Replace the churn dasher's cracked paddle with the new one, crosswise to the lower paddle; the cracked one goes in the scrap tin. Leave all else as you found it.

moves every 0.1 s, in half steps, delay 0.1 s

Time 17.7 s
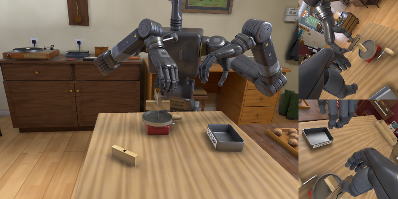C519 R515551431499600500549500413036t517524624i521575626m504575625r488576622l472577609e450541494 L555543425483595474598515490044t515482624i521424625m504424625r488423622l473421609e632553464

R468498502t499492501
R470498494t498492500
R477496487t498499500
R484496479t498502500
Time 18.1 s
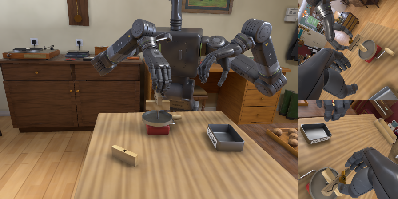C519 R509551430499600500549500413044t517516625i521575626m504575625r488576622l472577609e446542496 L555543425483595474598515490044t515482624i521424625m504424625r488423622l473421609e632553464

R493496476
R498498494
R499500524
R501502538
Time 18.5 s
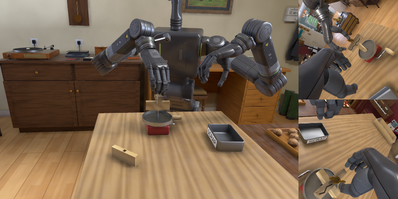C519 R508551427499600500549500413042t516518625i521575626m504575625r488576622l472577609e447541495 L555543425482595474598515490044t515482624i521424625m504424625r488423622l473421609e632553464

R506504534
R509504521
R506502508
hold
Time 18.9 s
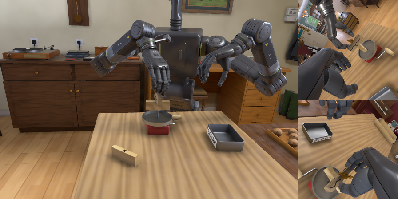C519 R509552433499600499549500413042t516519625i521575626m504575625r488576622l472577609e445544497 L555543425483595474598515490044t515482624i521424625m504424625r488423622l473421609e632553464

hold
R498498504t499502500i500499500r500499500
R498500504501500497500t499506500i500494500m500495500r500495500l500496500
R498500501501498497500r500495500
R498500501t500506500i500494500m500495500r500495500l500496500
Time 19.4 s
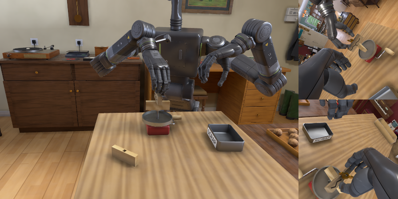C519 R509552433500600500549500413038t515521625i521573626m504574625r488574622l472576609e445544497 L555543425483595474598515490044t515482624i521424625m504424625r488423622l473421609e632553464

Rt500506500i500494500m500495500r500495500l500496500
Rt500505500i500494500m500495500r500495500l500495500
Rt500505500i500494500m500495500r500495500l500495500
Rt500505500i500494500m500495500r500495500l500495500
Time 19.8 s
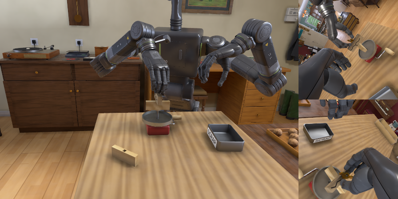C519 R509553433501600500550500413023t515528625i521565626m504567625r488568622l472571609e445544497 L555543425483595474598515490044t515482624i521424625m504424625r488423622l473421609e632553464

Rt500505500i500494500m500495500r500495500l500494500
Rt500506500i500494500m500495500r500495500l500494500
Rt500500499i500493499m500495500r500495500l500494500
Rt500500499i500495500m500495500r500494500l500494500
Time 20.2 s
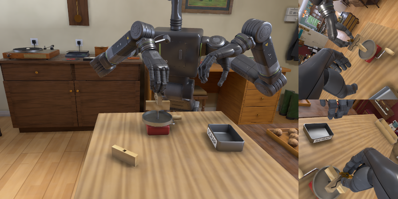C519 R509553433500600500550500413012t515532625i521558626m504561625r488561622l472563610e445544497 L555543425483595474598515490044t515482624i521424625m504424625r488423622l473421609e632553464

Ri500499499m500495500r500494500l500494500
Rm500495500r500494500l500494500
Rm500495500r500495500l501495500
R498492504t500505499i500496499m500500499r500495500l501495500
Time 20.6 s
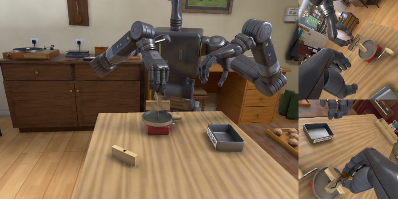C519 R509553433500600500550500413010t515531625i521556626m504556626r488555622l472557610e445544497 L555543425483595474598515490044t515482624i521424625m504424625r488423622l473421609e632553464

R499486503t500510498i499493499m500500499
Rt500511497i499492498m500499498
Rm500496498r500498499
Ri500492497l500499500
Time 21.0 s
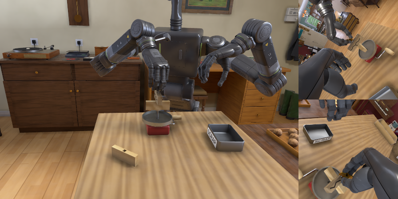C519 R509551433500600500550500413008t515532625i521555626m504556626r487550622l473551610e445543497 L555543425483595474598515490044t515482624i521424625m504424625r488423622l473421609e632553464

hold
R497492502r500499500 L493498504
R496460505 L462496511
R488432510 L426496518
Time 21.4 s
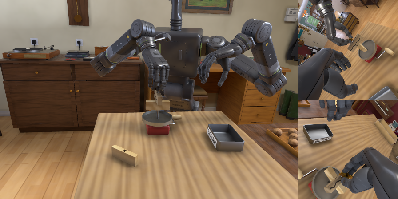C519 R509551433501600500550500413008t515532624i522554626m504555625r487549622l473550610e445543497 L555543425483595474598515490044t515482624i521424625m504424625r488423622l473421609e632553464

R455440530491500501500 L400496523
R422464549479500502500 L388494526
R402488562475500502500 L382492528
R400502563475500502500t500512497m501496498 L383494527500498500500
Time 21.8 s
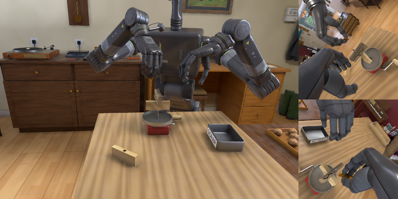C519 R500540438500600493550494413007t515532624i522553625m504555625r487549622l473550610e438540501 L536542429483595474598515490044t515482624i521424625m504424625r488423622l473421609e618553457

R411508558479500502500t500513497m501495498 L398502524
R423506551482500502500t500513496 L415514520
R438504541485500503500 L447530514
R453504531489500502500m500494497 L476538507
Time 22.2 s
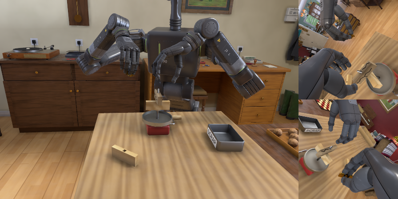C519 R480541450498597476550480415006t515534624i522552625m504556626r487549622l473550610e421547519 L513543434484595475599515491044t515482624i521424625m504424625r488423622l473421609e601552451

R477502515494500502500i499494498m500493497 L495524503
L501508502
hold
R503498501
